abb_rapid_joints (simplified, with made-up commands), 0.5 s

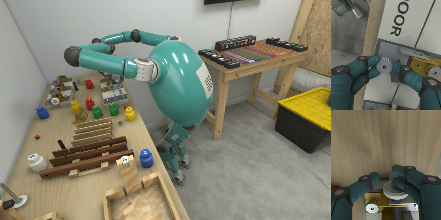R joints 121 36 -85 62 -78 87 7, 612 -45 923, 2 -1 -100, -71 -70 -1, 20, tips 0 -19 146, 12 18 147, -12 18 146. L joints 125 58 -85 121 -75 81 145, 398 76 935, 1 0 -100, 54 84 0, 17, tips 0 17 145, 12 -17 146, -12 -16 146. Torso joints 402. Base. Camera -387 948 1443, 36 -73 -57, -92 -40 -7
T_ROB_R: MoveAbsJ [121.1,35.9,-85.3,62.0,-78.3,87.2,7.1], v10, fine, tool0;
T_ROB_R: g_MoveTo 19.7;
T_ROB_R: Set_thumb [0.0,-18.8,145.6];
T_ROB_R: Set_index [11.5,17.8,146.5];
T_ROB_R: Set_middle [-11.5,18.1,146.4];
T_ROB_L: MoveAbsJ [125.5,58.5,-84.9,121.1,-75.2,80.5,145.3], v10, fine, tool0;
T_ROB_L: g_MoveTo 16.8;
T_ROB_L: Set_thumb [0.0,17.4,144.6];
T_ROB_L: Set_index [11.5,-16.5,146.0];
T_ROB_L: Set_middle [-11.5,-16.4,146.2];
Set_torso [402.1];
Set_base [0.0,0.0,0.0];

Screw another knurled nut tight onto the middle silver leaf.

T_ROB_R: MoveAbsJ [121.1,35.9,-85.3,62.1,-78.3,87.2,7.2], v10, fine, tool0;
T_ROB_R: g_MoveTo 19.9;
T_ROB_R: Set_thumb [0.0,-19.1,145.8];
T_ROB_R: Set_index [11.5,18.4,147.0];
T_ROB_R: Set_middle [-11.5,18.4,146.4];
T_ROB_L: MoveAbsJ [124.6,58.4,-85.4,121.6,-76.1,80.1,145.2], v20, fine, tool0;
T_ROB_L: g_MoveTo 2.0;
T_ROB_L: Set_thumb [0.0,8.9,141.6];
T_ROB_L: Set_index [11.5,-8.7,143.1];
T_ROB_L: Set_middle [-11.5,-8.8,143.6];
Set_base [-0.1,0.0,0.0];
